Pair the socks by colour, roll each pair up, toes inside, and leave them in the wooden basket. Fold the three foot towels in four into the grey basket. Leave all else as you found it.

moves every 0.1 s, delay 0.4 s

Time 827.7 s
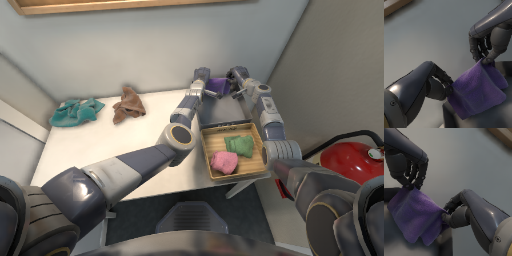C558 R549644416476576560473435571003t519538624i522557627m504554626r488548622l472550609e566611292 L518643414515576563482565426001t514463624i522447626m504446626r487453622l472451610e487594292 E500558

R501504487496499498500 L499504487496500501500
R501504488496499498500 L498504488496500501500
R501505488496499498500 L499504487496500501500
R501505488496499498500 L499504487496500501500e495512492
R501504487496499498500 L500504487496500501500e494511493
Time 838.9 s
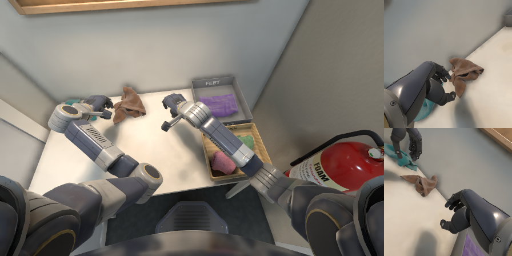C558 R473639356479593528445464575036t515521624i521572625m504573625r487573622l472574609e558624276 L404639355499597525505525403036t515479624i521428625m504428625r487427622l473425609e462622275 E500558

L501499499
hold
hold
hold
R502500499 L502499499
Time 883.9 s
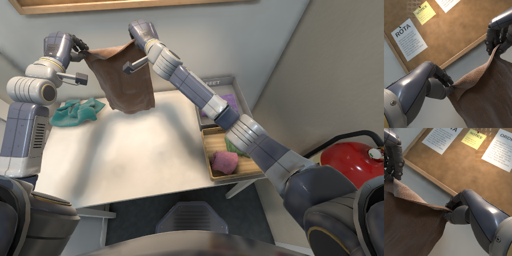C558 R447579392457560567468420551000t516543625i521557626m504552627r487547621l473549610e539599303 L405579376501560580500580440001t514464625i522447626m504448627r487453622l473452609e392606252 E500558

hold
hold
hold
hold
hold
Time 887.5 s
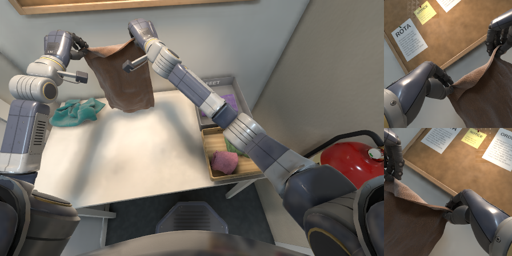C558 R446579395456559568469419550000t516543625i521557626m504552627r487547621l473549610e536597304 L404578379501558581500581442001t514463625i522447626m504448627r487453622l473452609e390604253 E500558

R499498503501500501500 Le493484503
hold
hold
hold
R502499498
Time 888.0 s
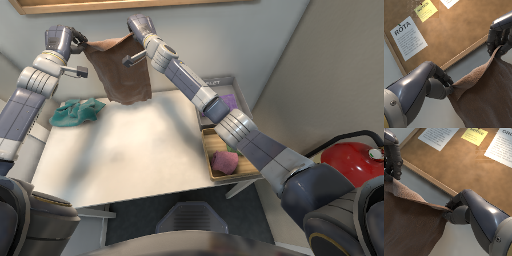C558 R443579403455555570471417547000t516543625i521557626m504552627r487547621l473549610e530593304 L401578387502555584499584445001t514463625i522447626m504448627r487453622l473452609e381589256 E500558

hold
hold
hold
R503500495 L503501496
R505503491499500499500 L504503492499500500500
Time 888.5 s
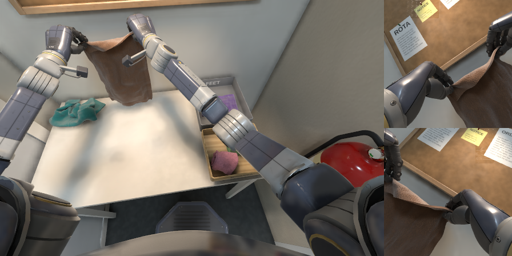C558 R443579404455555571471416546000t516543625i521557626m504552627r487547621l473549610e529593303 L401578387502555584499584445001t514463625i522447626m504448627r487453622l473452609e380588256 E500558

R506506488498500498500 L506505488497499500500
R507507485497500498500 L507507484496499501500
R507509483496500498500 L507509482496499501500
R507510482496500498500 L507510482496499500500
R507511481497500498500 L508511482496499500500e502506489
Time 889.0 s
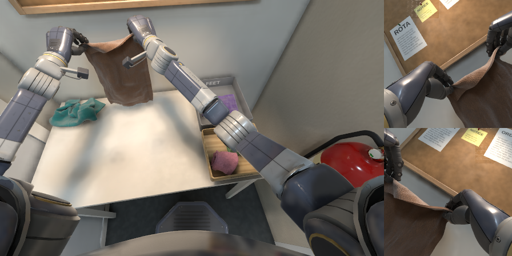C558 R444579402455555570470417547000t516543625i521557626m504552627r487547621l473549610e531595303 L401579386502555583499583445001t514463625i522447626m504448627r487453622l473452609e381588254 E500558

R507512481497500498500 L508511483496499500500e504510489
R508511483497500498500 L508512483496500500500e505512489
R507511483496500498500 L508512483496500500500e506513489
R507512483496500498500 L507512482496499500500e507513489
R507512482497499498500 L507511482496499500500e506510488
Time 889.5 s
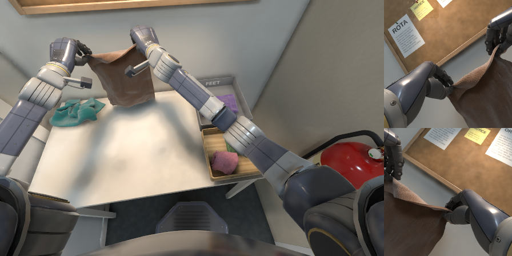C558 R446584394457561567468421552000t516543625i521557626m504552627r487547621l473549610e538600302 L404584378500561580500580439001t514464625i522447626m504448627r487453622l473452609e380590247 E500558

R507512483497500498500 L507512483496499500500e505507489
R507513483497500498500 L507513484496499500500e505506489
R506513483497500498500 L507512484496499500500e505506489
R507513484497500498500 L508513483496499500500e505505488
R507513484497500498500 L507513483497499500500e505505488
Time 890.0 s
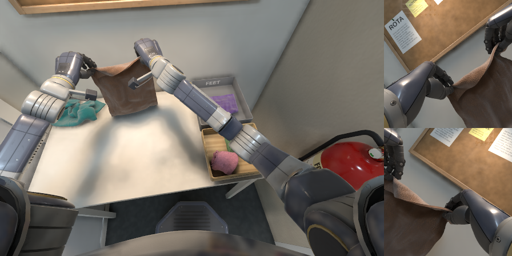C558 R450592384460567562464426557000t516543625i521557626m504552627r487547621l473549610e543606298 L408592368499567574501574433001t514464625i522447626m504448627r487453622l473452609e384597240 E500558

R506513483497500498500 L507513484497499500500e505505488
R506513483497501498500 L507513484496499500500e506505489
R507513484497501498500 L507513484496499500500
R507513484497500498500 L507513484496499500500
R506513484497500499500 L507513484496499500500
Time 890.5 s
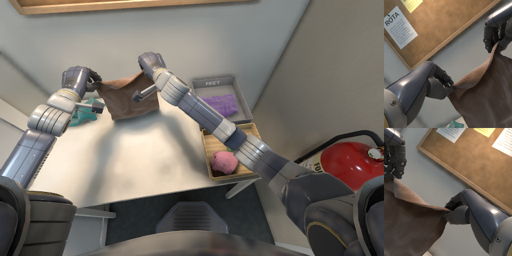C558 R453600376463572559462430560000t516543625i521557626m504552627r487547621l473549610e547612293 L411599360498572570503570428001t513464625i522448626m504448627r487453622l473452609e387601233 E500558

R506514484496501499500 L507513484496500500500
R506513484497501498500 L507513484497500500500
R507513484497500498500 L506514484497499500500
R507514484497500498500 L507514484496499500500
R506515484497501498500 L507514484496499500500
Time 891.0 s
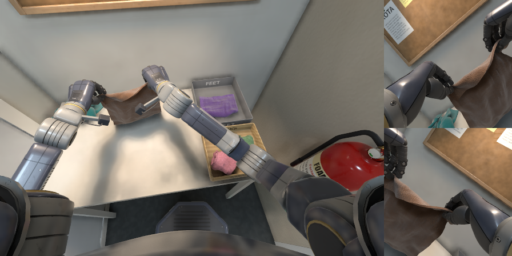C558 R457608367466576555460436565000t516543625i521557626m504552627r487547621l473549610e549617287 L415608351497577564505564423001t513464625i522448626m504448627r487453622l473452609e392604226 E500558

R506514484497500498500 L507514484496499500500
R506514484497500498500e506506491 L506514484496499500500
R506514485497501498500 L506514485496499499500
R506514485497501498500 L507514485497499499500
R506514485497500498500 L507515485497499500500
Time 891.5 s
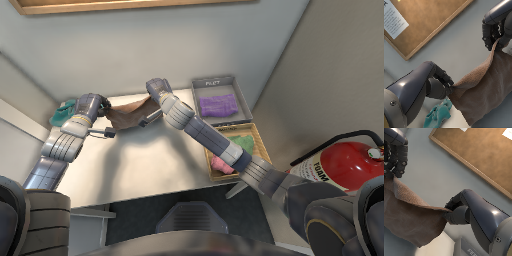C558 R460616359469580551458441569000t516543625i521557626m504552627r487547621l473549610e551622280 L418615343496580559505560420001t513464625i522448626m504448627r487453622l473452609e397607218 E500558

R506514485497500498500 L506514486496500500500
R505513487497500499500 L505512487497500500500
R504510490498500499500 L504510489498499500500
R503507492499500499500 L504507492498499500500
R502503495 L503503496498500500500
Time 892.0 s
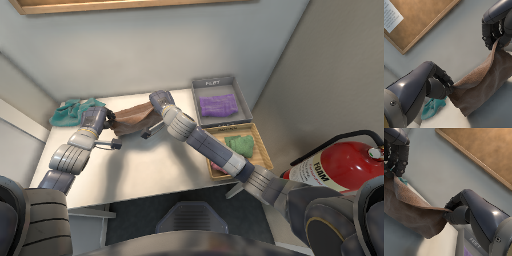C558 R463625350473585546457447573000t516543625i521557626m504552627r487547621l473549610e553625274 L421624334495584554508554416001t513464625i522448626m504448627r487453622l473452609e403608210 E500558

hold
hold
hold
hold
hold
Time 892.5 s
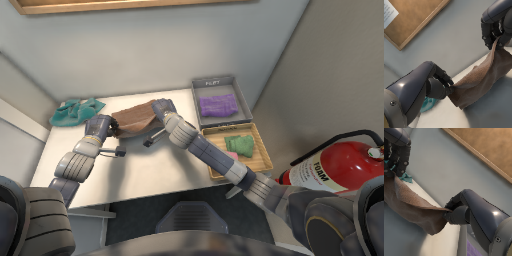C558 R464630346474587543456450574000t516543625i521557626m504552627r487547621l473549610e554627269 L423630330495587550509550414001t513464625i522448626m504448627r487453622l473452609e406608207 E500558

hold
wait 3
R502502496499501500500 L502502496
R503505493 L503505493499500500500
R504508491498500499500 L504508490498500500500
R505511489 L505511488497500500500
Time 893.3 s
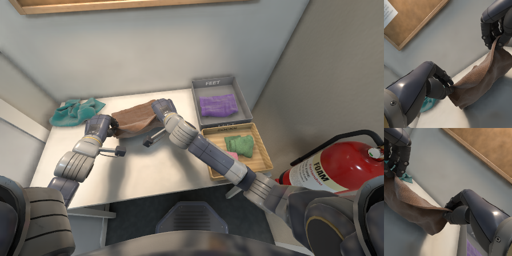C558 R464630346475587543456450574000t516543625i521557626m504552627r487547621l473549610e554627269 L423630330495587549509550414001t513464625i522448626m504448627r487453622l473452609e405608207 E500558

R506513487497500498500 L506512487497500500500
R506513486497500498500 L506513487497500500500
R506513486497500498500 L506513487496500499500e502495492
R506513485497500498500 L506513486496500499500e501494492
R506513486497500498500 L506513486496500500500e504495491
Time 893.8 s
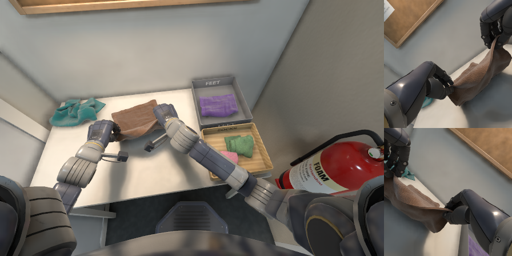C558 R466634341476588540455453576000t516543625i521557626m504552627r487547621l473549610e555628265 L424634325495588547509547412000t513464625i522448626m504448627r487453622l473452609e407607204 E500558

R505513486497500499500 L505514486497500500500e505496491
R505513486497500499500 L506514486497500500500e505496491
R506514485497500498500 L506513486496500500500e505496492
R506513486497500498500 L506512487496500499500
R506513486497500498500 L506513487497500499500
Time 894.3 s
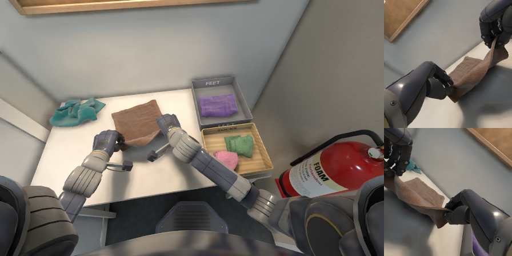C558 R469642334480591535454459579000t516543625i521557626m504551627r487547621l473549610e556630257 L427642318496591541509541409000t513464625i522448626m504448627r487453622l473452609e410605198 E500558

R506513486497500498500 L506514487497501500500
R506514486497500498500 L506514486496500500500
R506514486497500499500 L506513486496500500500
R507513485497500499500 L506512486496500500500
R507512484497500498500 L507513485496501499500
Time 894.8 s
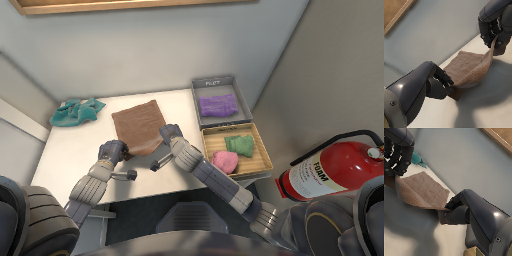C558 R472650326483594530452466581000t516543625i521557626m504551627r487547621l473549610e556631248 L430650311497594535510535407000t513464625i522448626m504449627r487453622l473452609e414603194 E500558

R507513483497500498500 L508513484496501499500
R507513483497500498500 L507513484496501500500
R507513483496500498500 L507513485496501500500
R506513487496500498500 L506513488496501500500
R504513491497500498500 L504513492496500500500
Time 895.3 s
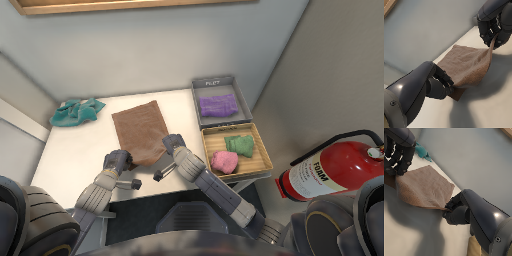C558 R475657319485596525452471583000t516543625i521557626m504551627r487547621l473549610e556631238 L433657304498596528509529405000t513464625i522448626m504449627r487453622l473452609e417601190 E500558

R501514497496500497500 L501514498495500499500
R499514503495500497500 L499514503495500499500
R498512506495500498500 L498511506495500500500
R498508506497500498500 L498508506496500500500
R499504503 L499504504
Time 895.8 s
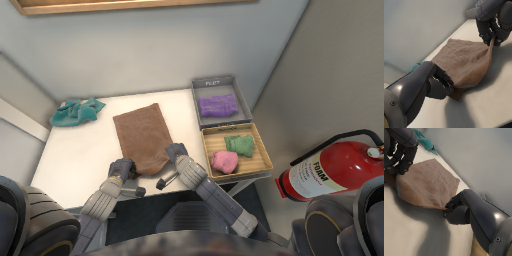C558 R478666311489598518451479584000t516543625i521557626m504551627r487547621l473549610e555630229 L436665297498598520508520402000t513464625i522448625m504449627r487453622l473452609e419600188 E500558

L500501500
hold
hold
hold
Rt501518493i499489496m501492496 Ll500499500
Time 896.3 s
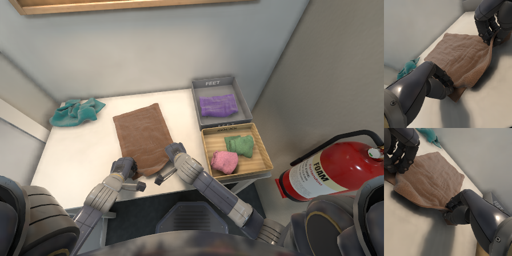C558 R477670313493599512450486586000t516543625i521557626m504551627r487547621l473549610e556631237 L435670299499599514508514401000t513464625i522448625m504449627r487453622l473452609e414603193 E500558

Rt500508496i500496498m500500498r499508502l499506501 Lt503488496i499502499m500501498r500493501l498493501
Rt499488500i500510500m500510498r499518502l497520501 Lt502505499i500487501m500485501r499484501l497482502
Rt499476500i500518499m500522500r499526501l499527500 Lt502517499i499481500m500482499r499477500l499477501
Rt499473500i500519500m501524500r501519500l501522499 Lt501521500i500479499m500479499r500479499l502479499
Rt499483500r502508498 Lt500514500r501488499
Rm500506499r501506499l501505499 Lt500505500i500494500m500494499r501494500
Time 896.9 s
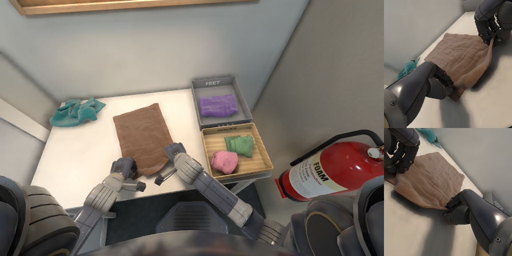C558 R477670314493599512450486585000t516542624i521558626m504553626r487552622l472553610e556631237 L435670299499599514508514401001t513463625i521447626m504447627r487449622l472447610e414603194 E500558

Ri500501500r500505499l501502499
hold
hold
hold
hold
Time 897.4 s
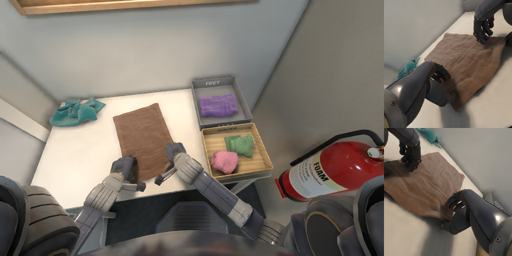C558 R477670314493599512450486585046t515516625i521578626m504577625r488575622l472579610e556631237 L435670299499599514508514401042t515482624i521424625m504425625r487425622l473423609e414603194 E500558

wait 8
R502496499 L500496499
R503491498 L500491497
R505487498 L499487495e492491497
R506484498 L499484495
R506483497 L499483495
R506483497 L499483495
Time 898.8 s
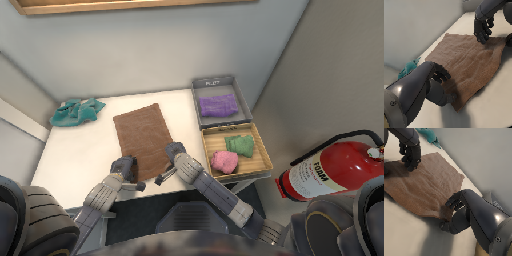C558 R477669313493599512450486585046t515516625i521578626m504577625r487578621l473580609e556631237 L435669299499599514508514401042t515482624i521425625m504425625r487425622l473422609e414603193 E500558

R505486498 L499486495
R504490498 L499489497
R503495499
R501498499
L501500499
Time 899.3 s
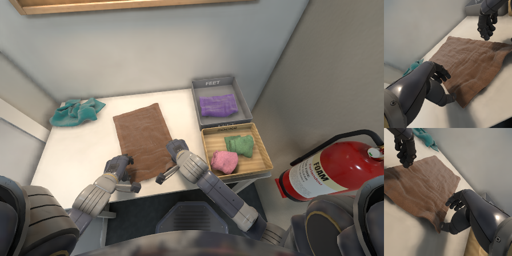C558 R480661312493599512450486585046t515516625i521578626m504577625r487578621l473580609e556631235 L434661297499599514508514401042t515482624i521425625m504425625r487425622l473422609e411598191 E500558

hold
R500500501t500502500i500499500m500499500r500499500l500499500 L500499500t500501500i500499500m500499500r500498500l500499500
R498500506499500500500 L498499505
R495500512t500501500 L495500511499499500500m500499500l500499500
R492500519499501500500 L491500518498498500500
R490500524499502500500 L489500523499498500500
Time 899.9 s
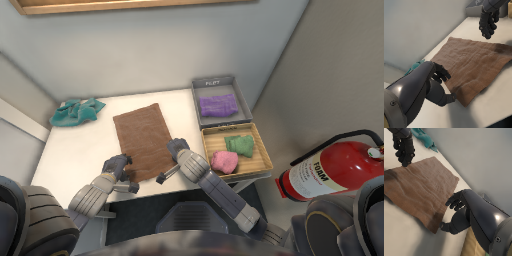C558 R481659312493599512450486585046t515516625i521578626m504577625r487578621l473580609e556631235 L434658296499599514508514401042t515482624i521425625m504425625r487425622l473422609e410596190 E500558

R489500527499502499500 L489500525499497500500
R489500527499501499500e499493545 L488500525499497500500e492515525
R490500526499501500500 L488500524499497500500e492513525
R490501525499502500500 L489501522499497500500
R490501523499502500500 L490501520499497500500
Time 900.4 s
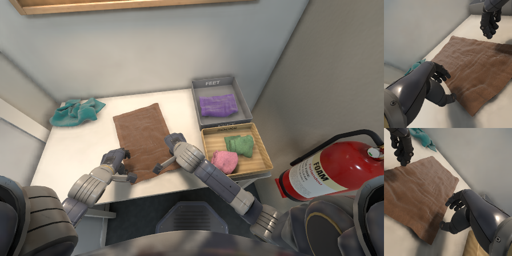C558 R478659319494599511451487586044t515517625i521577626m504576625r487577621l473579609e556631249 L430658302499599512510512401044t515483624i521424625m504424625r487423622l473422609e406601198 E500558

R492501521499502500500 L490501519499497500500
R492501519499501499500 L491501518499497500500
R492501519499501499500 L492501517498497500500
R493502517499502500500 L493502516498497500500
R494503515499502500500 L493503515499497501500
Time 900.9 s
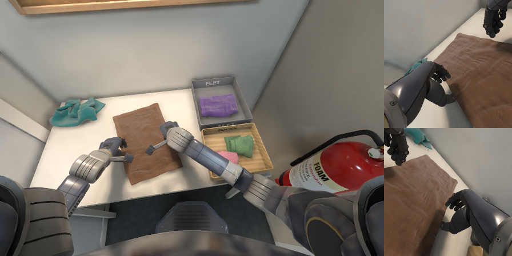C558 R471660334495600508454491588044t515517625i521577626m504576625r487577621l473579609e554627270 L423659316499600509516509402044t515483624i521424625m504424625r487423622l473421609e403608211 E500558

R495502514499501500500 L494503513499497501500
R496502512499501500500 L495502511499497500500e500505514
R496503510499502499500 L496503510499497500500
R497505509499502499500 L496504509499497500500
R498507508499501500500 L497507507
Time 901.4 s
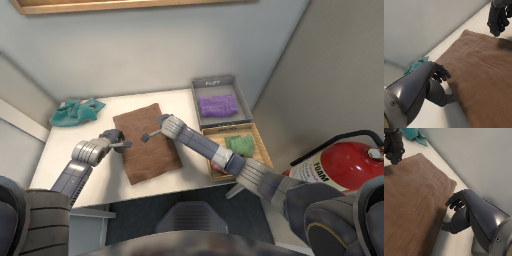C558 R466661344497600505456494590044t515517625i521577626m504576625r487577621l473579609e548622280 L418661326499600506522506403044t515483624i521424625m504424625r487423622l473421609e404614221 E500558

R498511506 L498511506500499500500
R499515504 L499515504
R499519503 L500518503
R500517502 L500517502
R500512501 L500512501
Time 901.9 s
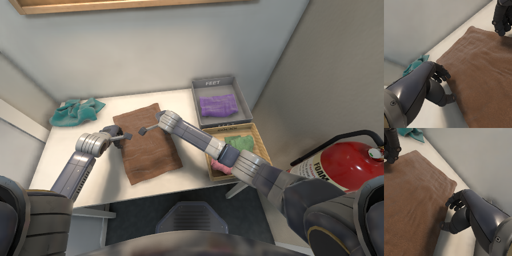C558 R464664350498600503458497591044t515517625i521577626m504576625r487577621l473579609e544618285 L415664332499600503526503404044t515483624i521424625m504424625r487423622l473421609e405617228 E500558

R500506499 L501506500
R502504498 L501502499
Rt501501500
hold
Rt501505500i500495500m500496500r500496500l500495500 Lt501496500i500504500m500504500r500505500l500503500
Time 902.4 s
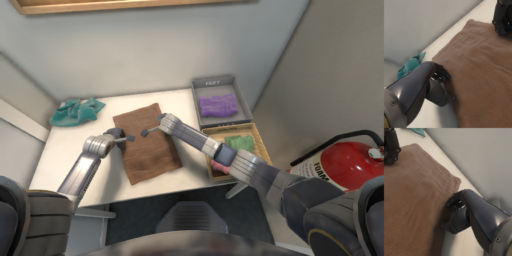C558 R463672353498600503458496591045t514516625i521577626m504576625r487577621l473579609e542618285 L415672334499600503527503404044t515483624i521424625m504424625r487423622l473421609e407619229 E500558

Ri500494500m500495500r500495500l500494500 Li500505500r500506500l500504500
Ri500494500m500495500r500495500l500494500 Lt501495500i500505500m500504500r500506500
Rt501505500i500494500m500495500r500495500l500495500 Li500505500m500504500r500506500l500504500
Rt501505500i500494500m500495500r500495500l500495500 Lt500496500i500506500m500504500r500506500l500504500
Rt501506500i500494500m500495500r500495500l500495500 Lt500496500i500506500m500504500r500506500l500504500
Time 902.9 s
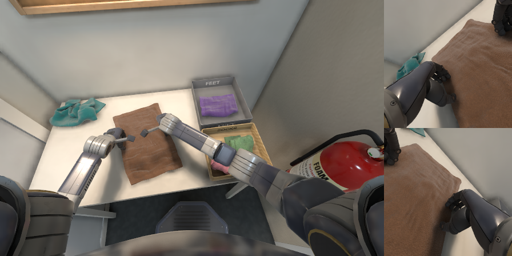C558 R463672353498600503458497591042t514517624i521574626m504574625r487575621l473576609e542617286 L414673334499600503527503404041t515482624i521425626m504426625r487425622l473423609e407619230 E500558

Rt501507500i500494500m500495500r500495500l500495500 Lt500501500i500506500m500504500r500506500l500505500
Ri500493500m500495500r500495500l500495500 Li500506499m500504500r500506500l500505500
Rt501508499i500493499m500495500r500495500l500495500 Li500506499m500504500r500506500l500505500
Rt501508499i500493499m500495500r500495500l500495500 Li500505500m500504500r500506500l500505500
Rt501508500i500494500m500495500r500495500l500496500 Li500504500m500504500r500506499l500506500
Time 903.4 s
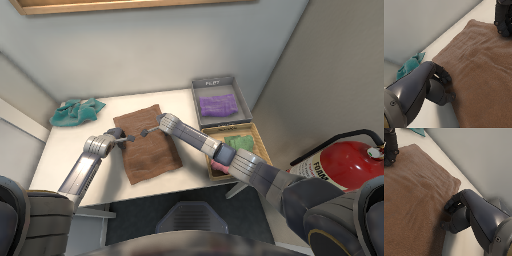C558 R463672353498600503458497591031t514519625i521565626m504566625r487567621l473568609e542617286 L414672334499600503527503404031t515479624i521434626m504432625r487435622l473429609e407619230 E500558

Ri500495500m500495500r500495500l500496500 Li500504500m500504500r500506499l500506500
Rt500506500i500494500m500495500r500495500l500495500 Li500505500m500504500r500506500l500506500
Rt500508499i500493499m500495500r500495500 Li500505500m500504500r500505500l500506500
Rt500509499i500493499m500495500r500495500l500495500 Li500506500m500504501r500505500l500506500
Rt501503499i500494498m500495500r500495500l500495500 Li500506499m500504500r500504500l500506500
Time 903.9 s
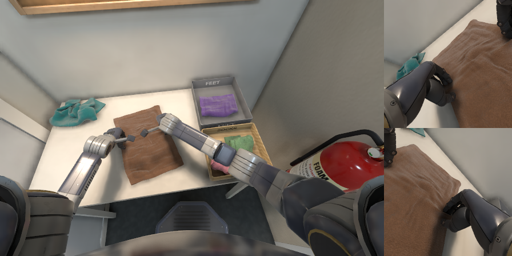C558 R463672353498600503458497591016t515526625i521556626m504558625r487559622l473560609e542617286 L415672334499600504527504404025t514480624i521441625m504438625r487445622l472438610e407619230 E500558

Rm500495500r500495500l500495500 Li500506499m500505500l500506500
Rt501506499m500499499r500495500l500496500 Li500506499m500505500
Rt501513498i499497499m500499499 Lm500505500
Rt502520495i499494498m501497498 Lm500505500
Rt502523493i499491496m501496498 Lm500505500
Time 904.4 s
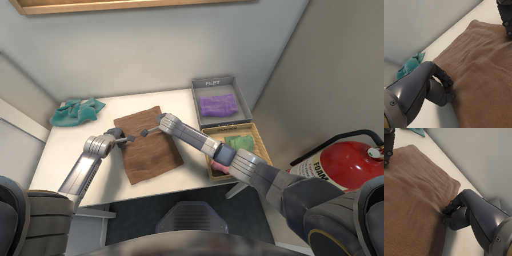C558 R463672353498600503458496591006t514529625i521548625m504551626r487551622l472552609e542618286 L415672334499600504527504404018t515480624i521448625m504445625r487452622l472448610e407619230 E500558

Rm500495498 Lt501489499i499502499m500501499
Lt501482497i499506497m500502498
Rt502520494 Lt502477496i499508497m501503498
Rm501496498 Lt501482496i499507497m501504498
hold
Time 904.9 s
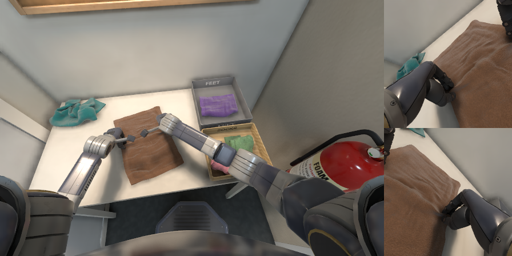C558 R463672353498600503458496591002t515532625i522549625m504550625r487547622l472549609e542618286 L415672334499600504527504404012t515480624i521453625m504451625r487453622l472451610e407619230 E500558

Lt501484495i499509496m500504499
Rt501520493m500495498
Lt501483495m500504499
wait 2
Lm500504498
hold
